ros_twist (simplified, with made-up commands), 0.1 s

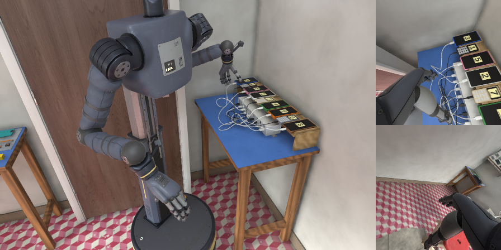R 340 -300 169, 0 0 -100, 99 17 0, 96, tips 15 -12 123, 21 106 124, 4 106 125, -13 107 122, -28 104 102. L 93 529 245, 49 11 -86, 82 -38 42, 96, tips 15 12 123, 22 -106 124, 4 -106 125, -12 -107 122, -28 -104 102. Base. Camera 752 -672 830, -55 64 -54, 78 62 -5

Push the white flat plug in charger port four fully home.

finished: true
